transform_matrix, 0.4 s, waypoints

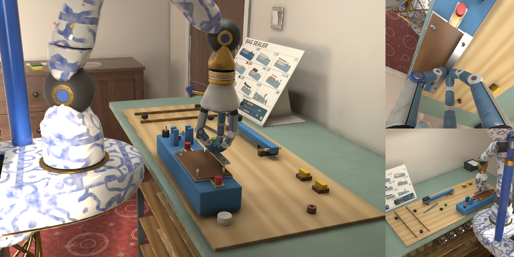R 380 -111 119, -1 0 -100, 100 -1 -1, 3, tips 0 -16 147, 6 3 146, -5 3 146. Base. Camera 13 -951 470, 32 89 -32, 94 -33 2
matrix: 0.010 1.000 -0.008 0.380 1.000 -0.010 0.001 -0.111 0.001 -0.008 -1.000 0.119; gripper: 0.003; thumb: 0.000 -0.016 0.147; index: 0.006 0.003 0.146; middle: -0.005 0.003 0.146
base: 0.000 0.000 0.000

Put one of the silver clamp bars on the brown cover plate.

matrix: 0.010 1.000 -0.008 0.380 1.000 -0.010 0.021 -0.112 0.021 -0.008 -1.000 0.105; gripper: 0.000; thumb: 0.000 -0.005 0.141; index: -0.008 -0.005 0.136; middle: 0.009 -0.006 0.137
